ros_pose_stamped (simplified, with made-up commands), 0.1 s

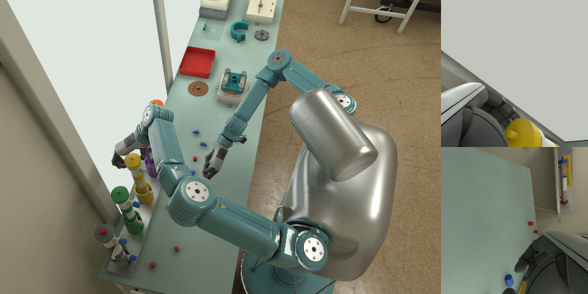R 476 -69 56, 59 16 -79, -27 96 0, 14, tips 17 26 106, 17 68 107, 6 43 74. L 648 110 285, 0 0 -100, -75 -66 0, 45, tips 16 -16 124, 22 -75 125, 4 -75 125. Base. Camera 194 563 1254, 18 -52 -83, -93 -36 3
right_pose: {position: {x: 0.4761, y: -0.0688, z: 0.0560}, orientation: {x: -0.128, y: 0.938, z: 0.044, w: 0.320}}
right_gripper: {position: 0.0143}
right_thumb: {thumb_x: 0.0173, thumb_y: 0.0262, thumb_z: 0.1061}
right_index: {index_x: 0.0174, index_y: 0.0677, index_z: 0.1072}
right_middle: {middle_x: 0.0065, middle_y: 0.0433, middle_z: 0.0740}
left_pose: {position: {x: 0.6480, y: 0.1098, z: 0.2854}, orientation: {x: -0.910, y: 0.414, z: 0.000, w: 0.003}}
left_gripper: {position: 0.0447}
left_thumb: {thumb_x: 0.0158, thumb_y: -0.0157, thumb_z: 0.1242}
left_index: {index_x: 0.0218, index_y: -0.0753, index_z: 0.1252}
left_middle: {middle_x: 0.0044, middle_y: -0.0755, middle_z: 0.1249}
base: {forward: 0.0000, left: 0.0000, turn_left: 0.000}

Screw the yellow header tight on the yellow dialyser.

right_pose: {position: {x: 0.4761, y: -0.0684, z: 0.0558}, orientation: {x: -0.128, y: 0.938, z: 0.044, w: 0.320}}
right_gripper: {position: 0.0145}
right_thumb: {thumb_x: 0.0173, thumb_y: 0.0261, thumb_z: 0.1062}
right_index: {index_x: 0.0173, index_y: 0.0677, index_z: 0.1071}
right_middle: {middle_x: 0.0065, middle_y: 0.0436, middle_z: 0.0733}
left_pose: {position: {x: 0.6475, y: 0.1105, z: 0.2854}, orientation: {x: -0.793, y: 0.609, z: -0.002, w: -0.001}}
left_gripper: {position: 0.0301}
left_thumb: {thumb_x: 0.0172, thumb_y: -0.0398, thumb_z: 0.1190}
left_index: {index_x: 0.0209, index_y: -0.0592, index_z: 0.1220}
left_middle: {middle_x: 0.0047, middle_y: -0.0673, middle_z: 0.1229}
